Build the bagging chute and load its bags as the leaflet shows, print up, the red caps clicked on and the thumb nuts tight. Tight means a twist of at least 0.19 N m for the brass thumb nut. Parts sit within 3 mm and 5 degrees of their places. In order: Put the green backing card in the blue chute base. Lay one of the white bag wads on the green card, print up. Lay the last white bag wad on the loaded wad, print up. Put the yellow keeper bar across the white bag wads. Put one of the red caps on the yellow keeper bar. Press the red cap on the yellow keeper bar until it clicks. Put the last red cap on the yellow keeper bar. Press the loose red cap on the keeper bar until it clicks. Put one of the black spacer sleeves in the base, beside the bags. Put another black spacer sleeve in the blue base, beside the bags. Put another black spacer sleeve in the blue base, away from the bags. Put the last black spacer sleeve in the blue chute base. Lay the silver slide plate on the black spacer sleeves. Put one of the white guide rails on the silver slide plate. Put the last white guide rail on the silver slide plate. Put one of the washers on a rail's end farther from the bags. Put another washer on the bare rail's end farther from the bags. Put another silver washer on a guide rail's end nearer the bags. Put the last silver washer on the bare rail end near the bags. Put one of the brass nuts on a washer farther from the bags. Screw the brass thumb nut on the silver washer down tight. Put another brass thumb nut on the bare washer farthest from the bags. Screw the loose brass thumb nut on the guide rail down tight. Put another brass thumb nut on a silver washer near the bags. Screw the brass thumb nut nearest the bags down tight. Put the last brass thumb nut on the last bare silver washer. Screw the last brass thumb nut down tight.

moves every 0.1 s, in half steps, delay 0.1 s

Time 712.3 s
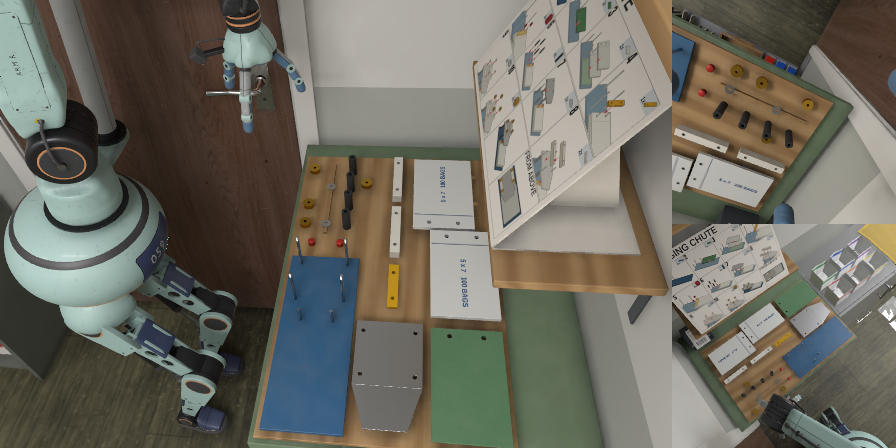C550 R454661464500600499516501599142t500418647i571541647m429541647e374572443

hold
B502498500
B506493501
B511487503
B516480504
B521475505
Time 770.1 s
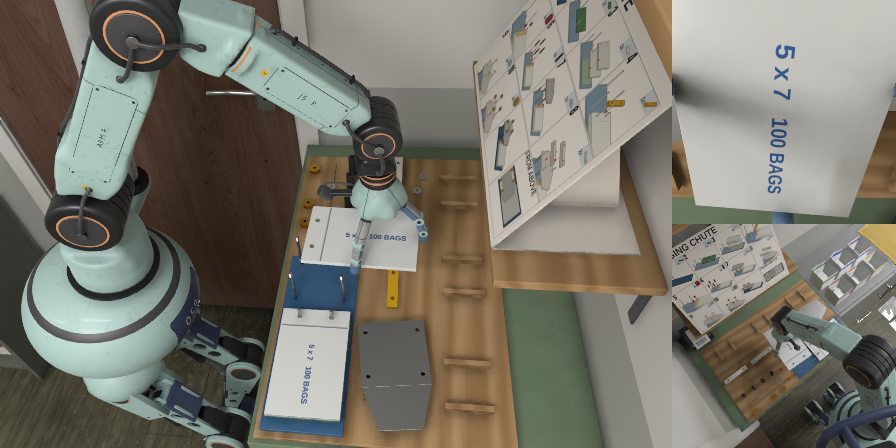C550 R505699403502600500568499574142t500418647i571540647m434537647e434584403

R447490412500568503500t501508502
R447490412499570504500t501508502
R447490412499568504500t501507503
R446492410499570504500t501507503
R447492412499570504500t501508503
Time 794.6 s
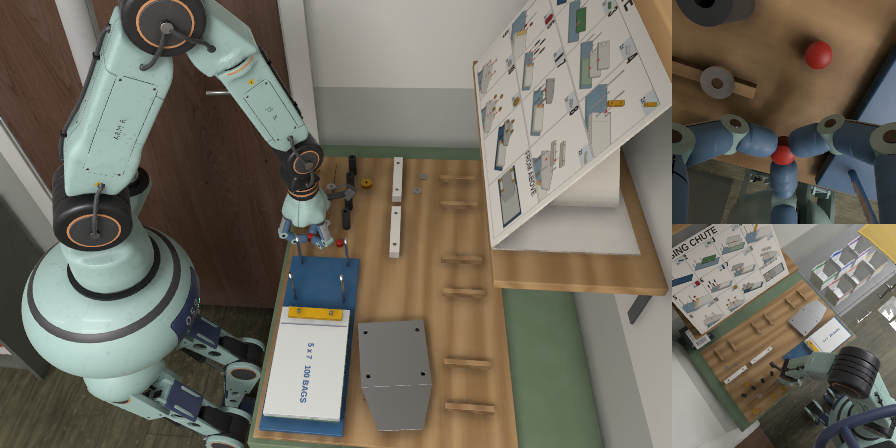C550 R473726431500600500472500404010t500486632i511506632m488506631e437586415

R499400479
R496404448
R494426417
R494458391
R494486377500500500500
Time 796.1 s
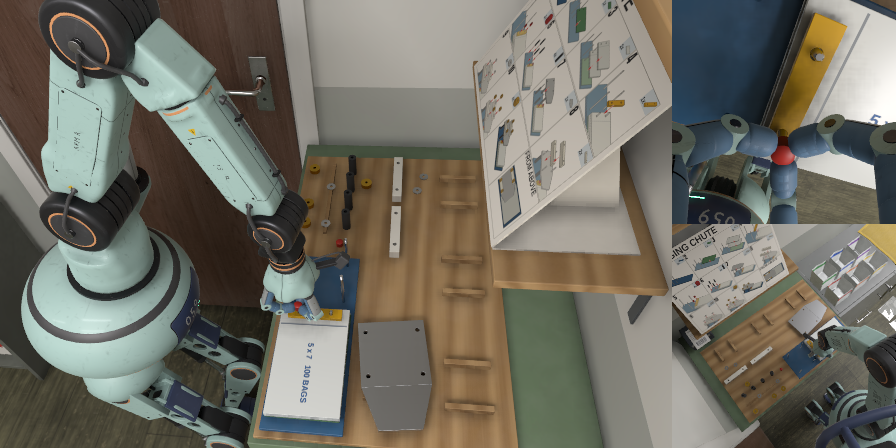C550 R469720384501600501472501404010t500486632i511506632m488506631e428581396

R500502500
R500506500
R500510500
R500510500500500497500
R500510500
R500512500
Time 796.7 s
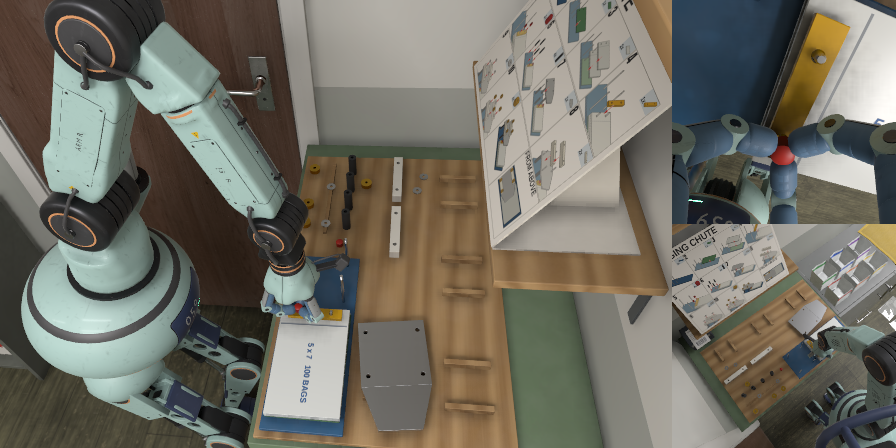C550 R469722384502600501472501404010t500486632i511506632m488506631e430582395

R500510500
hold
hold
Rt500503498i496498498m504497498
Rt500501499i498499499m502499499
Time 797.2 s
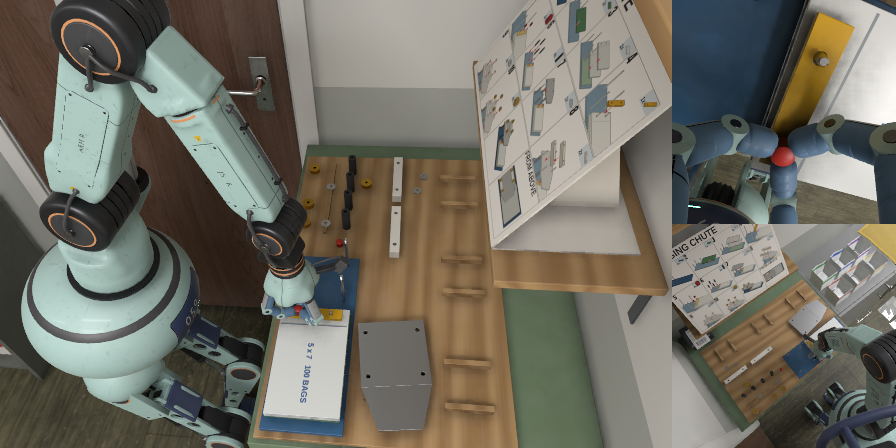C550 R469723384502600501472501404010t500487632i511506632m488506631e431582395

Rt500499500i501500500m499501500
Rt500497500i503502500m497502500
Rt500496500i503502500m497502500
hold
Ri503502500
hold
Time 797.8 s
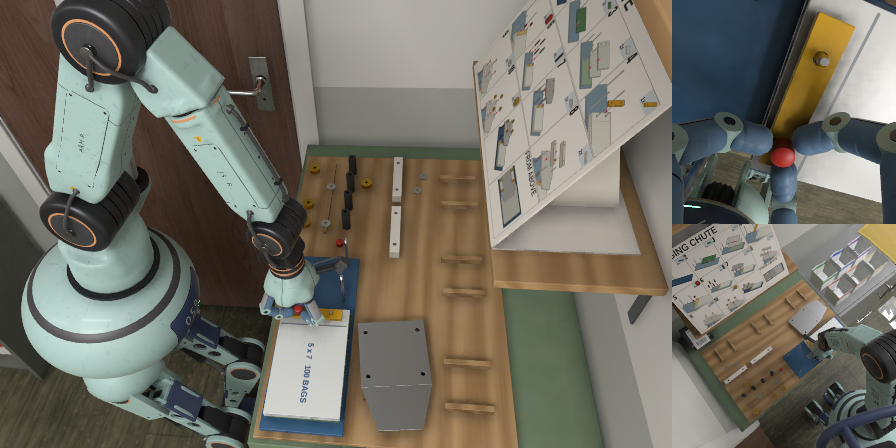C550 R469723384502600501472501404019t500482632i515508632m485508631e431583395

R500498500
R500492500
R500484500t500499501i500501501m499501501
R500478500500500503500
R500478500499500504500
R501486501497500503500
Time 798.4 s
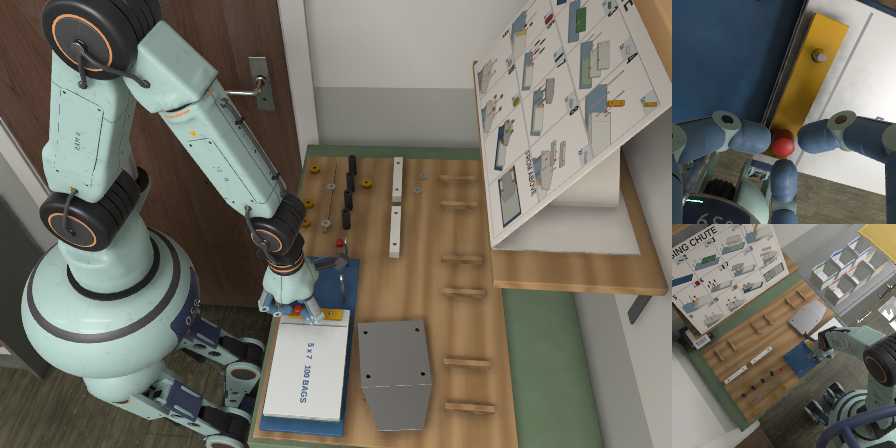C550 R469720384501600501472501404021t500481632i516510633m484509632e428581396

hold
R500500500
Rt500505500i496497500m504498500
hold
Rt500505500i496497500m504497500
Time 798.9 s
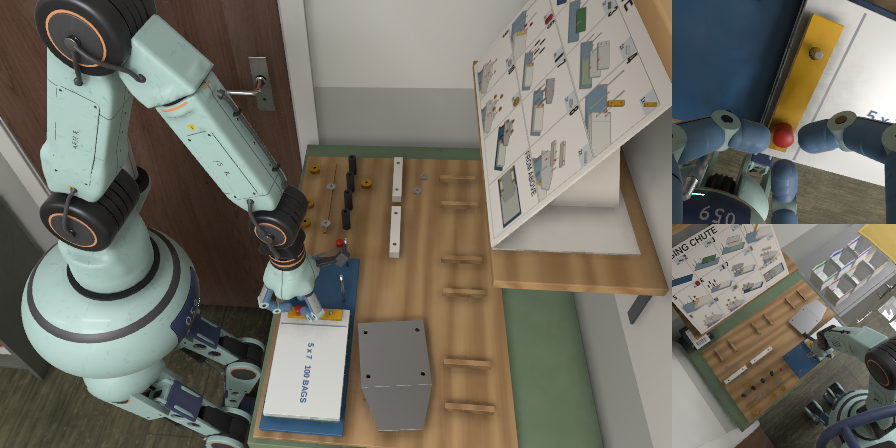C550 R469718384500600499472499404017t500484633i515508633m486509632e427580397

Rt500504500i495497500m504497500
Rt500504500i495498500m504497500
Rt500504500i495498500m504498500
Rt500504500i495497500m504498500
Rt500505500i495497500m504498500
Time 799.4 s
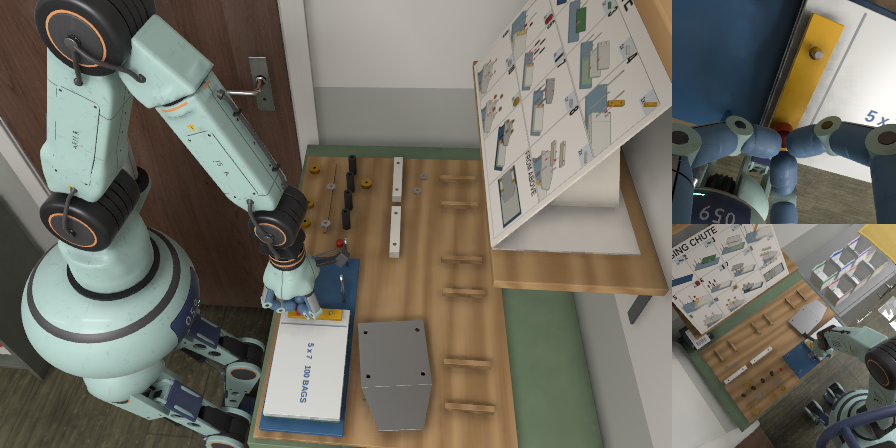C550 R469719384500600499472499404003t500490633i508505633m491505633e427580397

Rt500505500m504498500
R500504500t500502498i497498497m503499498
R500508500t500503498i495497496m505497497
R500512500
R500512500
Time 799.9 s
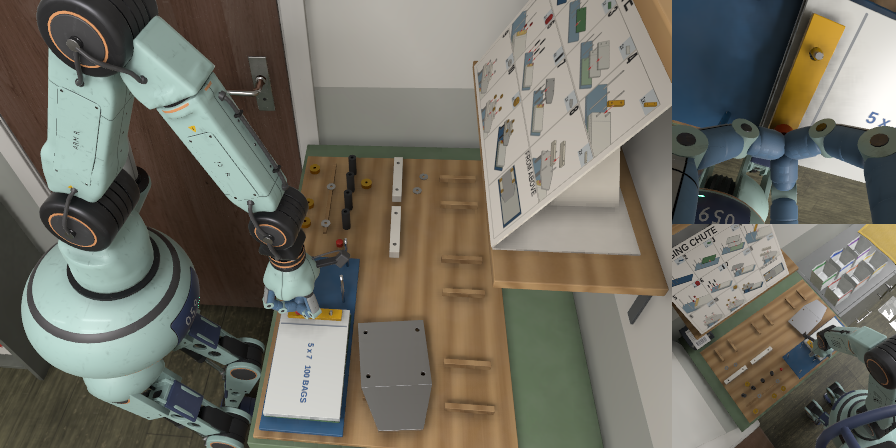C550 R469719384500600499472499404000t500493633i506504633m493504633e428581396

R499516501t500506497i492495495m508496495
R499522501t500512492i484491487m515491488
R499524501t500517487i478487479m522487480
R497524500m521488481
hold
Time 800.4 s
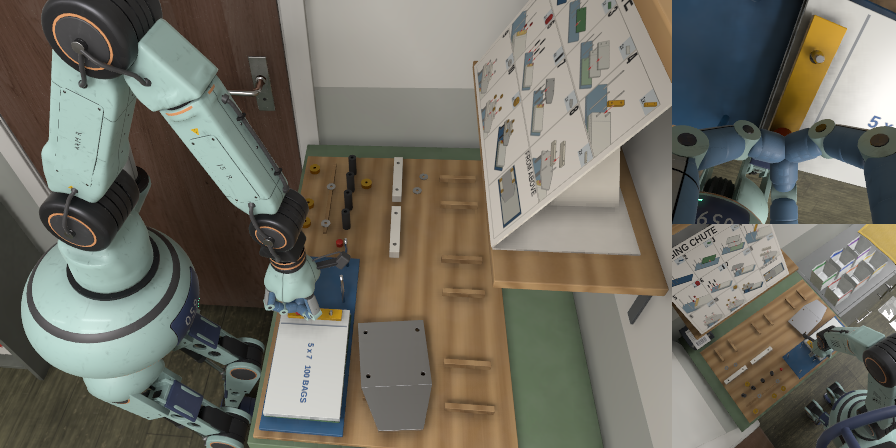C550 R470720384500600499472499404000t500494631i505504631m494503631e429581396

hold
Rt500515489
R499520501
R497510500
R497500500
R499492501
R499486501
